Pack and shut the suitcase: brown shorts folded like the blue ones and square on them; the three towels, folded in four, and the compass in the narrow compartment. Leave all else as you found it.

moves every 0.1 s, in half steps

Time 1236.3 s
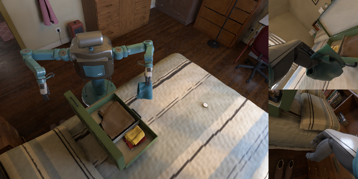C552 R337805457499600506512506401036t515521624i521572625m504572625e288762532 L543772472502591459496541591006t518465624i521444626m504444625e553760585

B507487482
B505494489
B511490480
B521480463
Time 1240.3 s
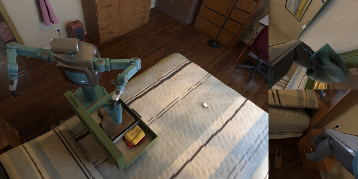C552 R279805462501600506482506402036t515521624i521572625m504572625e253762550 L481772417490591460522541588006t519465624i521444626m504445625e521760520

hold
hold
L500500498
L504500490500496500500
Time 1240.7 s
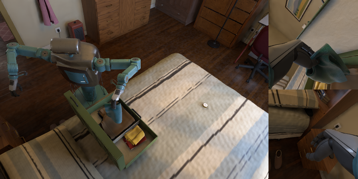C552 R279805462501600506482506402036t515521624i521572625m504572625e253762550 L482772416490591460522541589006t519465624i521444626m504445625e521760520

L511500481500490500500
L515498471500486500500
L520498463500482500500
L520498459500480500500
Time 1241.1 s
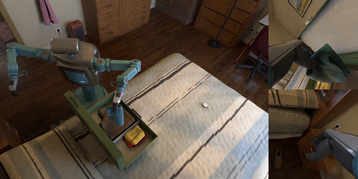C552 R279805462501600506482506402036t515521624i521572625m504572625e253762550 L485772410494591460512541591006t519465624i521444626m504445625e521760514

L522498457500480500500
L522498457498480500500
L520498457498480498500
L520498459500480498500
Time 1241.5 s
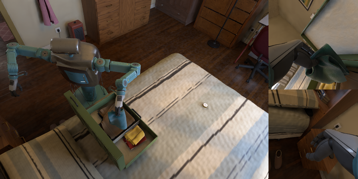C552 R279805462501600506482506402036t515521624i521572625m504572625e253762550 L489772401499591459501541591006t518465624i521444626m504445625e520761505

L522498459500480500500
L522498459498480500500
L520498459498480498500
L520498457500480498500
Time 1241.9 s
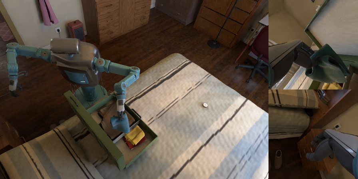C552 R279805462501600506482506402036t515521624i521572625m504572625e253762550 L495772392506591460486541590006t518465624i522444626m504444625e518764496

L520498457500480500500
L520498457498480500500
L518498459498480498500
L516498459498480498500
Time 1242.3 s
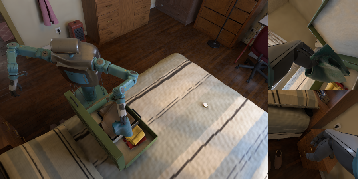C552 R279805462501600506482506402036t515521624i521572625m504572625e253762550 L499771384511591461474541588006t517465624i522444626m504444625e515766486

L516498457498480498500
L516496457498480498500
L514498457498480498500
L514498457498480498500
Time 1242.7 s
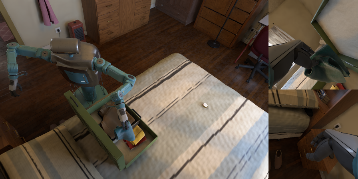C552 R279805462501600506482506402036t515521624i521572625m504572625e253762550 L503771373518591462461542582006t516465624i522444626m504444625e509767475

L516498457498480498500e470494458
L516498457498480498500
L516496457496480500500
L516498457496480500500
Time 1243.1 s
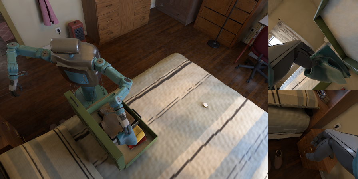C552 R279805462501600506482506402036t515521624i521572625m504572625e253762550 L507770364524590464449543575006t516465624i522445626m504444625e502766466

L516498459498480498500
L514498467498484498500
L509498474498488498500
L505498486
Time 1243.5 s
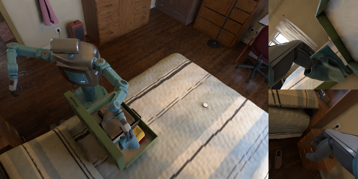C552 R279805462501600506482506402036t515521624i521572625m504572625e253762550 L509770358528590466442544569006t515465624i522445626m504443625e494765458

hold
hold
hold
hold
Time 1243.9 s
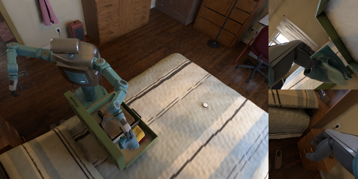C552 R279805462501600506482506402036t515521624i521572625m504572625e253762550 L509770357529590466442544568006t515465624i522445626m504443625e493765458

L502500500
hold
hold
hold
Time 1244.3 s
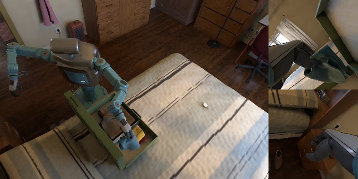C552 R279805462501600506482506402036t515521624i521572625m504572625e253762550 L510770357529590466442544568006t515465624i522445626m504443625e493765458

hold
hold
L500500502500498500500
hold
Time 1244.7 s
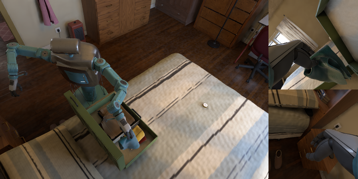C552 R279805462501600506482506402036t515521624i521572625m504572625e253762550 L510770358529590467441544568006t515465624i522445626m504443625e493765458

hold
hold
hold
hold
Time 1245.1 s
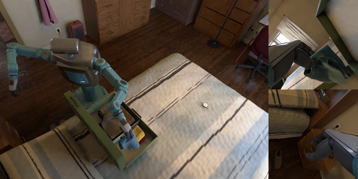C552 R279805462501600506482506402036t515521624i521572625m504572625e253762550 L510770358529590467441544568006t515465624i522445626m504443625e493765458

hold
hold
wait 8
R500502500
R500510500e500504498 L500512498e496520494
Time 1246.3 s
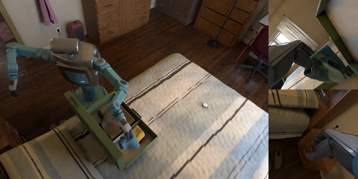C552 R279805462501600506482506402036t515521624i521572625m504572625e253762550 L510770358529590467441544568006t515465624i522445626m504443625e493765458

R500526498e500512498 L500530496502500500500e493550486
R500544496502500500500e500518498 L498548494e493574480
R498556498e502518500 L498556494e495586482
R498556500e504512502 L500556498e497584484
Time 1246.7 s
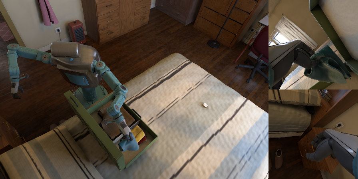C552 R279814462501600508482508402036t515521624i521572625m504572625e253766549 L509780357529590468441543568006t515465624i522445626m504443625e492779454

R500546500e506508502 L500546502e499572486
R500542500e506506500 L500542500e499566486
R500538500e508504502 L500538500e499562486
R500536500e512500503 L500536502e497562486
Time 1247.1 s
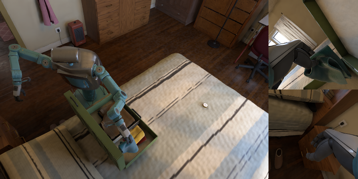C552 R279823462501600507482507402036t515521624i521572625m504572625e254767550 L509789357529590467441543568006t515465624i522445626m504443625e492794452

R502536502e514496503 L502534504e495564484
R502528502e520492505 L502524504e491562480
R500512502498500500500e518486507 L500508504498500500500e487544481
R500500502e512488507 Le489520489
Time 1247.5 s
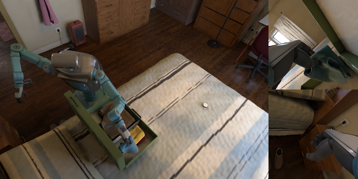C552 R279829462501600507482507402036t515521624i521572625m504572625e258765550 L509794357528590467441544568006t515465624i522445626m504443625e490806448

hold
L500502500
hold
hold
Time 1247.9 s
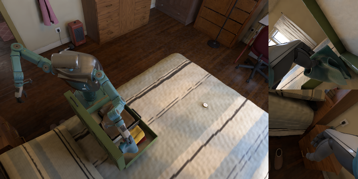C552 R279828462501600506482506402036t515521624i521572625m504572625e258765551 L510794358529590466441544568006t515465624i522445626m504443625e489806448

hold
hold
hold
hold
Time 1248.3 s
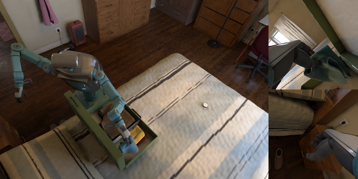C552 R279828462501600506482506402036t515521624i521572625m504572625e258765551 L510794358529590466441544568006t515465624i522445626m504443625e489806448

hold
hold
hold
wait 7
Le510490506
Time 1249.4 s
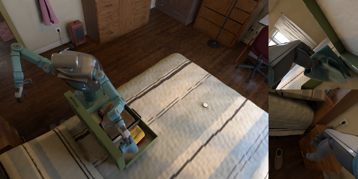C552 R279828462501600506482506402036t515521624i521572625m504572625e258765551 L510794358529590466441544568006t515465624i522445626m504443625e489806448

Le523476513
Le531466518
L500500500e531464520
Le527464519
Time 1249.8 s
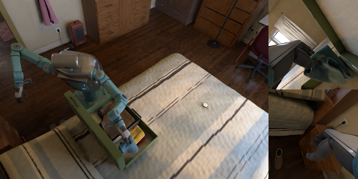C552 R279829462501600506482507402036t515521624i521572625m504572625e258765551 L510794358529590467441544568006t515465624i522445626m504443625e495800451

Le523464517
Le519466517
Le517468517
Le513468513
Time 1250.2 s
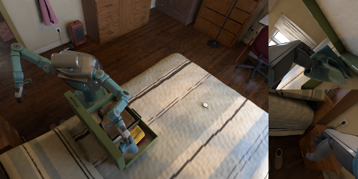C552 R279828462501600506482506402036t515521624i521572625m504572625e258765551 L509794357529590467441544568006t515465624i522445626m504443625e499793454

Le511468513
Le509466510
Le507470510
Le507470512
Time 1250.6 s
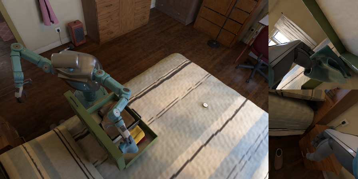C552 R279828462501600506482506402036t515521624i521572625m504572625e258765551 L509794358529590467441544568006t515465624i522445626m504443625e501786457

Le505468510
Le504470508
Le502472506
Le502470508
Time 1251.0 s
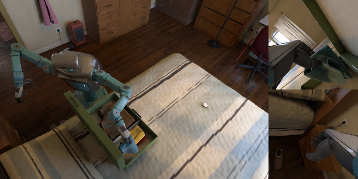C552 R279829462501600506482507402036t515521624i521572625m504572625e258765551 L509794357529590466441544568006t515465624i522445626m504443625e502780459

Le500468506
Le500468506
L502500500
hold
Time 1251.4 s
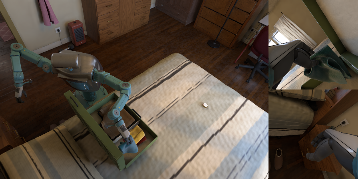C552 R279828462501600506482506402036t515521624i521572625m504572625e258764551 L509794358529590466441544568006t515465624i522445626m504443625e502774460

hold
hold
hold
hold
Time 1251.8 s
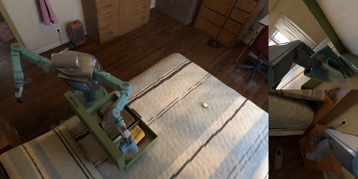C552 R279828462501600506482506402036t515521624i521572625m504572625e258765551 L510794358528590466441544568006t515465624i522445626m504443625e502774460

hold
hold
L502500496
L506502490
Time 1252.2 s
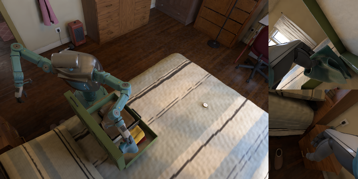C552 R279828462501600506482506402036t515521624i521572625m504572625e258765551 L510794357528590466441544568006t515465624i522445626m504443625e502774460

L511504487500500498500
L513506483
L515506483
L515508481
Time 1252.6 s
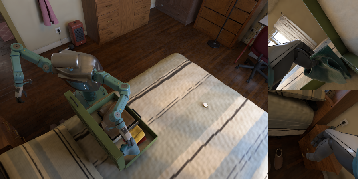C552 R279828462501600506482506402036t515521624i521572625m504572625e258765551 L513795354529590467442544568006t515465624i522445626m504443625e500775458

L515508481e489494487
L515506481498500498500
L513504481
L513506483
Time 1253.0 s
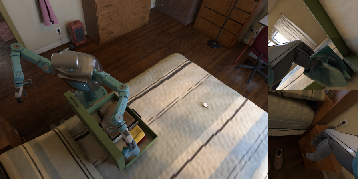C552 R279828462501600506482506402036t515521624i521572625m504572625e258765551 L516797350530589466442545568006t515465624i522445626m504443625e497774455

L515510483
L515510483
L515512483
L513512485
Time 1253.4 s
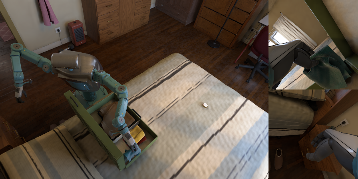C552 R279828462501600506482506402036t515521624i521572625m504572625e258765551 L518799346530589466442545568006t515465624i522445626m504443625e495775452

L513512485
L515512485
L513510487
L508508490
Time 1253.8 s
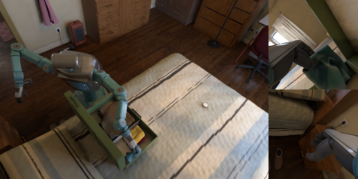C552 R279828462501600506482506402036t515521624i521572625m504572625e258765551 L521801343530589466442545568006t515465624i522445626m504443625e492776449

L504502494
hold
hold
hold
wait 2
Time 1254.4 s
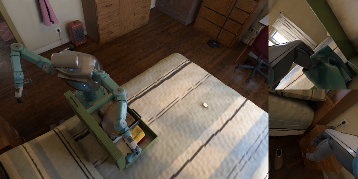C552 R279828462501600506482506402036t515521624i521572625m504572625e258765551 L522802342530589466442545568006t515465624i522445626m504443625e491777448

L498504502
L496508504
L494512508
L492514510498500500500
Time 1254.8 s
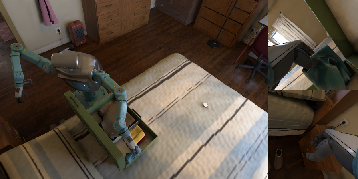C552 R279828462501600506482506402036t515521624i521572625m504572625e258765551 L521803343530589466442545568006t515465624i522445626m504443625e492777449

L491514512
L491514512500500502500
L489512513502500502500
L487510513502500502500
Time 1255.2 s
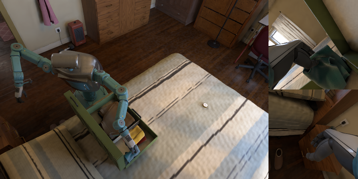C552 R279828462501600506482506402036t515521624i521572625m504572625e258765551 L519806346529589466442545568006t515465624i522445626m504443625e495778452

L487510513504500502500
L489510513
L489510513502500502500
L489510513502500502500
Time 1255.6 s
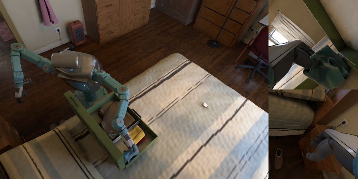C552 R279828462501600506482506402036t515521624i521572625m504572625e258765551 L517808348528590467441543568006t515465624i522445626m504443625e498779454

L487510513502500502500
L487510513504500502500
L489510511504500502500
L489512511504500502500
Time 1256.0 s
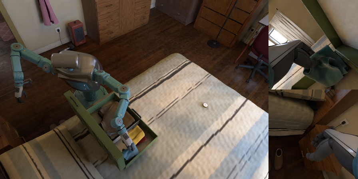C552 R279828462501600506482506402036t515521624i521572625m504572625e258765551 L514811352527591469440541569006t515465624i522445626m504443625e499779456

L489512511502500502500
L487512511502500504500e506494508
L489512513
L489510513504500502500
